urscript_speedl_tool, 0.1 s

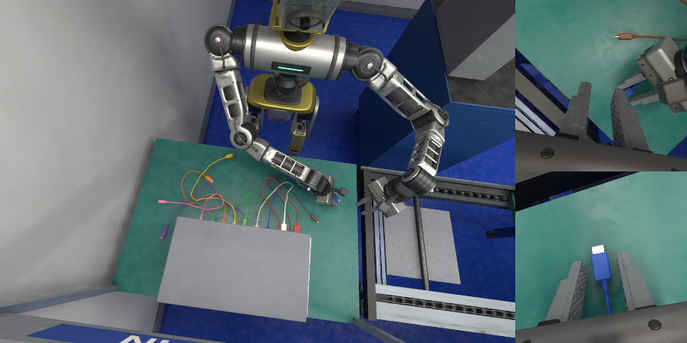R 354 952 239, 61 78 -13, -20 -1 -98, 33. L 384 780 167, -31 94 -15, -44 0 90, 22. Base. Camera 971, 4 94 35, 100 -4 0

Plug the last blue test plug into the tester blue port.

speedl(in_tool([-0.004, 0.000, 0.005, 0.00, 0.00, 0.00]), a=5) # right
rq_move(255) # right
speedl(in_tool([0.000, 0.000, 0.000, 0.00, 0.00, 0.00]), a=5) # left
rq_move(204) # left
set_base([0.000, 0.000, 0.00])
